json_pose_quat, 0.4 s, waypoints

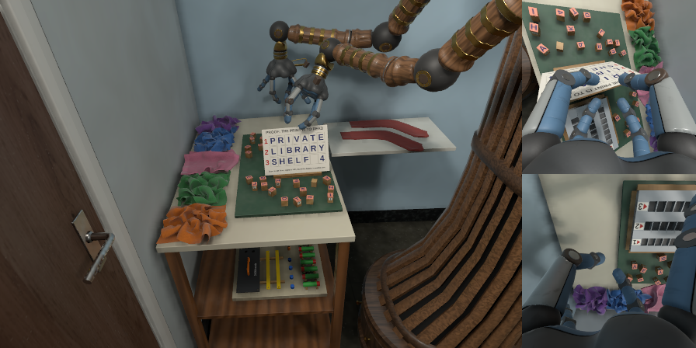R 601 -585 942, 0 0 -100, 66 75 0, 28, tips 0 -24 179, 146 0 158, 0 24 179, -146 0 158. L 552 -268 971, 48 44 -76, 58 49 65, 55, tips 0 38 179, 37 0 179, 0 -37 179, -37 0 179. Base. Camera 575 835 1484, 9 -83 -55, -100 -6 -8
{"right": {"position": [0.601, -0.585, 0.942], "rotation": [0.000, 0.355, 0.935, 0.000], "gripper": 0.028, "thumb": [0.000, -0.024, 0.179], "index": [0.146, 0.000, 0.158], "middle": [0.000, 0.024, 0.179], "ring": [-0.146, 0.000, 0.158]}, "left": {"position": [0.552, -0.268, 0.971], "rotation": [0.134, 0.393, 0.852, 0.319], "gripper": 0.055, "thumb": [0.000, 0.038, 0.179], "index": [0.037, 0.000, 0.179], "middle": [0.000, -0.037, 0.179], "ring": [-0.037, 0.000, 0.179]}, "base": [0.000, 0.000, 0.000]}

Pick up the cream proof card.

{"right": {"index": [0.145, 0.000, 0.157], "middle": [0.000, 0.024, 0.178], "ring": [-0.145, 0.000, 0.157]}, "left": {"position": [0.552, -0.251, 0.939], "rotation": [0.135, 0.393, 0.852, 0.318], "gripper": 0.056, "index": [0.038, 0.000, 0.179], "middle": [0.000, -0.038, 0.179]}}
